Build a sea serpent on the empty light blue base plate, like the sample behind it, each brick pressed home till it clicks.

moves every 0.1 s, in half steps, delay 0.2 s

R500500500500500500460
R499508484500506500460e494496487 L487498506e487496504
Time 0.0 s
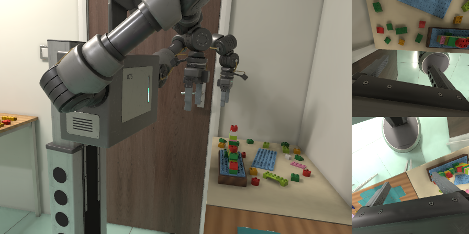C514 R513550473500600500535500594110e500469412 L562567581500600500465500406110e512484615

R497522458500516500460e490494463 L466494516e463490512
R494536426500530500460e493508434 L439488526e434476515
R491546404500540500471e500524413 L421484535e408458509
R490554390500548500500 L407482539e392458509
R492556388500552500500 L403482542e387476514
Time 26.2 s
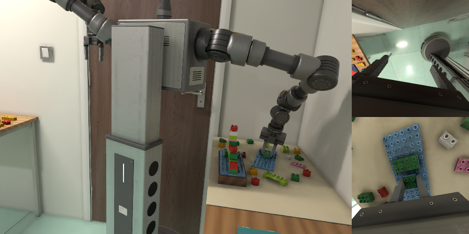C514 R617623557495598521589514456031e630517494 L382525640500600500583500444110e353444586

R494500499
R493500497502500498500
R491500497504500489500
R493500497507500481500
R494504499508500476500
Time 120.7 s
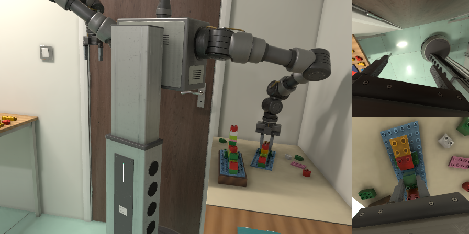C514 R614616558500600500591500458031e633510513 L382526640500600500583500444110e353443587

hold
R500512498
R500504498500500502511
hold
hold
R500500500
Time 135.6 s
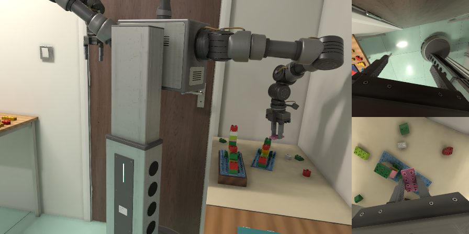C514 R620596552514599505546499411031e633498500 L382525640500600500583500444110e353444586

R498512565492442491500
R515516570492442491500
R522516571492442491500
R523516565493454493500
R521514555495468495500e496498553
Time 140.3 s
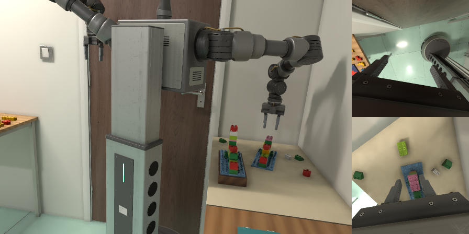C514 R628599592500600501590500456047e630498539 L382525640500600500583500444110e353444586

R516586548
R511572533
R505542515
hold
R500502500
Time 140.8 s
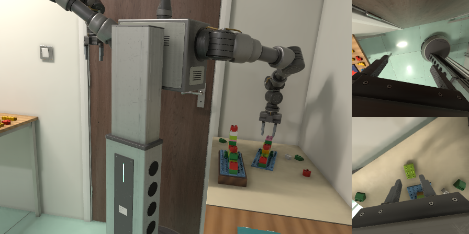C514 R632615603500600500590500455047e624510554 L382525640500600500583500444110e353444586

hold
hold
hold
R500516502
R500532502
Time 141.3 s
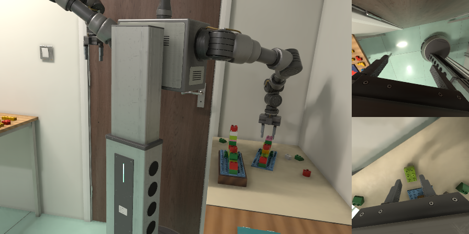C514 R632616603500600501590500455047e624511554 L382525640500600500583500444110e353444586

R500544500
R502544500
R502540500
R500530500
R500516498
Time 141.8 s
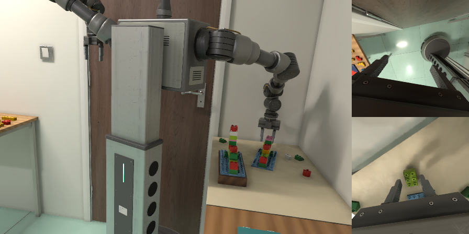C514 R632624604500600500590500455047e621517556 L382525640500600500583500444110e353444586

hold
hold
R500500500500500500460
R500500500500500500460
R500500500500500500460
R500500500500500500460
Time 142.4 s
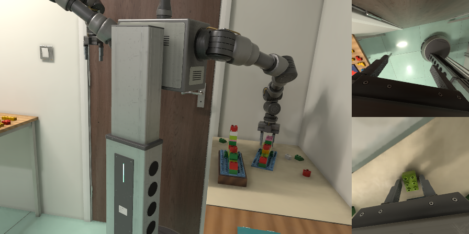C514 R632627604500600500589500455041e621519557 L382525640500600500583500444110e353444586

hold
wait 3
R500470498
R497438494498500502500
R494406479497500509500
R485396460496500513500
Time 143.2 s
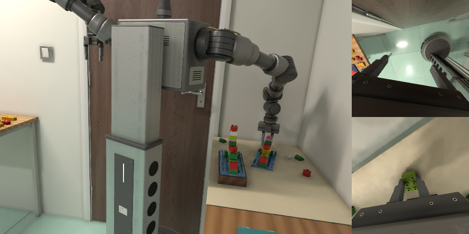C514 R632622603500600500589500455031e622515555 L382525641500600500583500444110e353444586

R482394440495500517500
R476402425493498519500e531428428
R473422409493498519500e529444416
R472446401493498517500
R473482409494500515500
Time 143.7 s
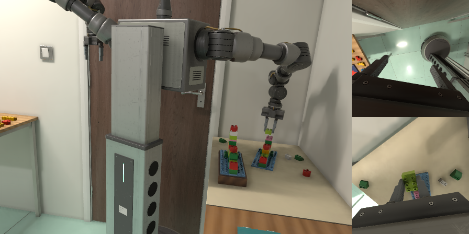C514 R629600592489599497589508456031e630499539 L382525640500600500583500444110e353444586

R480510426
R486518454497500507500
R495510481
hold
hold
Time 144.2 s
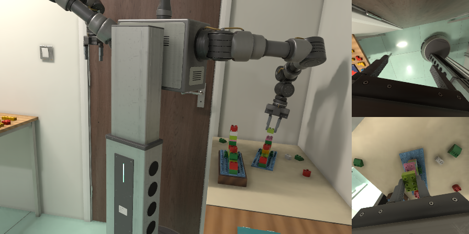C514 R624598574481598494588515456031e633498526 L382525640500600500583500444110e353444586

hold
R500510500
R500518500
R500524502500500498500
R500522502
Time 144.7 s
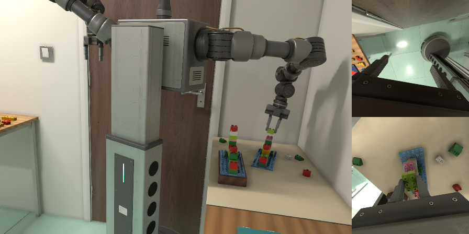C514 R624600574480598494589515456031e633499527 L382525640500600500583500444110e353444586

R500516500
R500510498
R498504498
R496502499
R493500497502500500500
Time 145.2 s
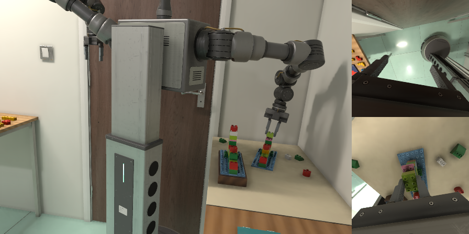C514 R624603574481598494589514456031e633502528 L382525640500600500583500444110e353444586

R491500497502500498500
R493502497504500489500
R494502499507500481500
R496504499508500474500
R496506499508500476500
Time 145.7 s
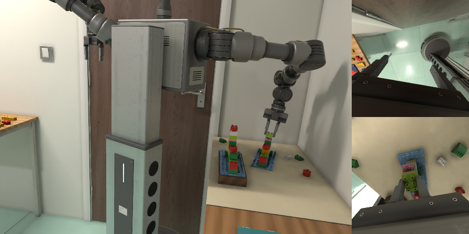C514 R622603574486599496589511456031e633501525 L382525640500600500583500444110e353444586

R498512498505500483500
R498518498
R498526498
R500530498
R500532498
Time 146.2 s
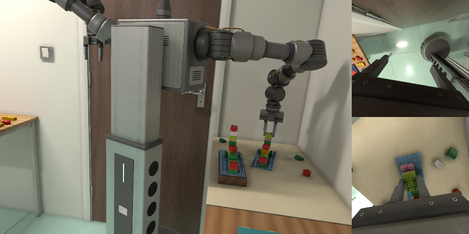C514 R622604574501600500590499457031e633502524 L382526640500600500583500444110e353444586

hold
R500524500500500502500
hold
hold
R500514498
R500504498500500502511
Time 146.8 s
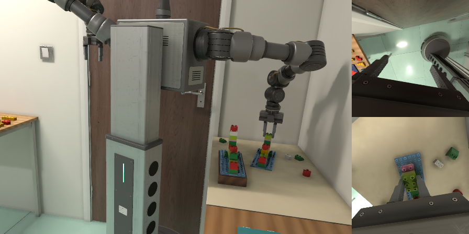C514 R622605574501600501590499457031e633502524 L381526640500600500583500444110e353444586

hold
R500502500
R500502500
R500494500e500488502
R500472500500502500500
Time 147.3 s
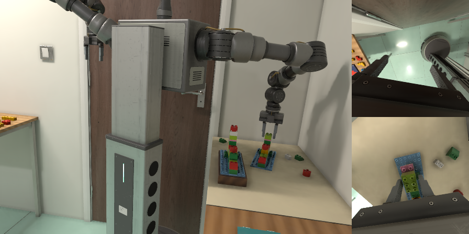C514 R622605574500600501590500457042e633503524 L382525640500600500583500444110e353444586

R506450499500506500506
R528440487500524500500
R552450473500542500500
R567478465498556502500
R571506466498558502500
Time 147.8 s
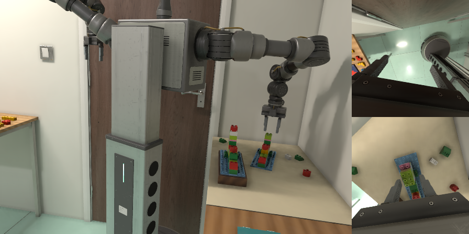C514 R626595572501600501583500444048e634496518 L382526640500600500583500444110e353444586

R566536469498558500500
R555556475500558498500
R543572479500558498500
R538578482500556500500
R528574485500544500500
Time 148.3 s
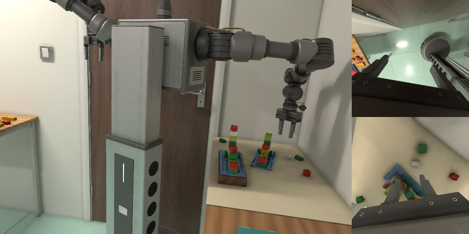C514 R641604565500600500547500412048e634502514 L382525640500600500583500444110e353444586

R523564490502530500500e498530512
R513538496e500516512
R506516497500506498500e499506504
hold
hold
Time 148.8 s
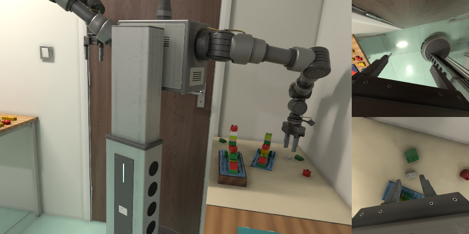C514 R646616563500600500525500403048e633509516 L382525640500600500583500444110e353444586

hold
R500514502
R500530502
R500544500
R500544500502498500500
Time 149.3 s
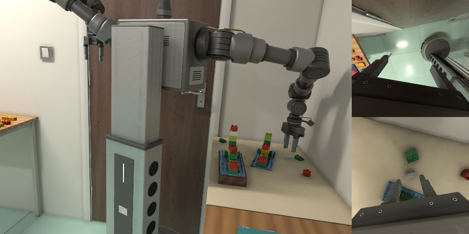C514 R646619563500600500525500403048e633510517 L382525640500600500583500444110e353444586

R500538500
R500528500
R500516500500500500500
hold
hold
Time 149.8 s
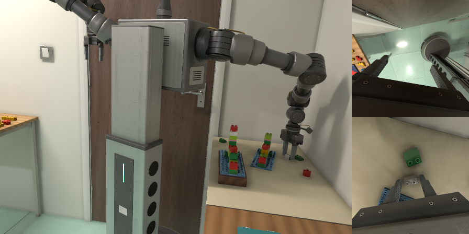C514 R646627563500600500526500403048e632515519 L382525640500600500583500444110e353444586

R500500500500500500460
R500500500500500500460
R500500500500500500460
R500500498500500500460
R500500498500500500469
hold
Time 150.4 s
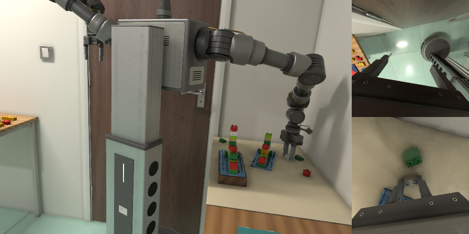C514 R646627563500600500526500403031e632515520 L382525640500600500583500444110e353444586

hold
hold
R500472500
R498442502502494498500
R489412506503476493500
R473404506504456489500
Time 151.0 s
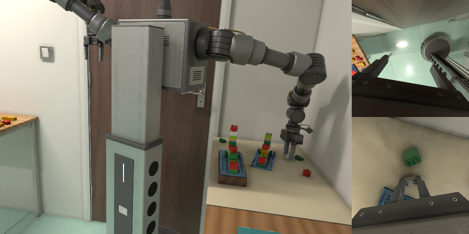C514 R646620563501600501528501404031e633512517 L382525640500600500583500444110e353444586

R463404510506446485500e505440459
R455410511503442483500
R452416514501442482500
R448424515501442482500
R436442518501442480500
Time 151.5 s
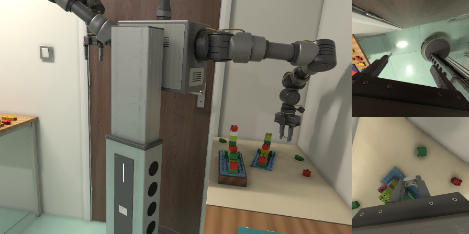C514 R636598565513599508568497426031e634499508 L382525640500600500583500444110e354444586

R424462520499446480500
R424490520497458484500
R438512516498472490500
R463518510499486496500
R485510505
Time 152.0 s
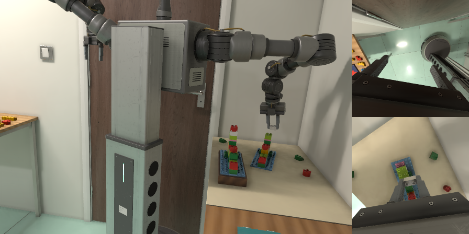C514 R621593569522597513588486454031e634497514 L382526640500600500583500444110e354444586

hold
hold
hold
R500508500
R500518500498500500500
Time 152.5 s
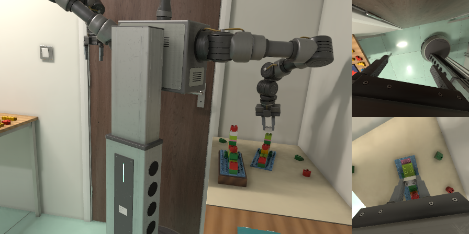C514 R619594570522596514589486456031e634498516 L382525640500600500583500444110e354444586

R502522500
R502520500
R500516500
R500512500
hold
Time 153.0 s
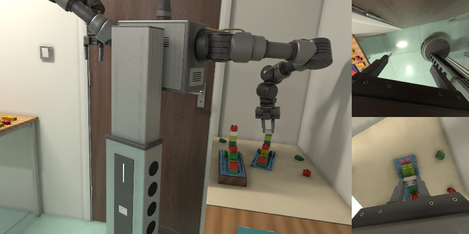C514 R619598570522597513589486456031e634500517 L382525640500600500583500444110e354444586

R504502501
R506500501
R509500503499500504500
R507500503492500513500
R507502503485500523500
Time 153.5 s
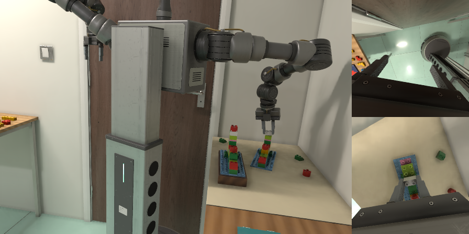C514 R620599570521597513589486456031e634501517 L382525640500600500583500444110e354444586

R504502501482500529500
R505504503484500529500
R502508502489500520500
R502512502
R502514500
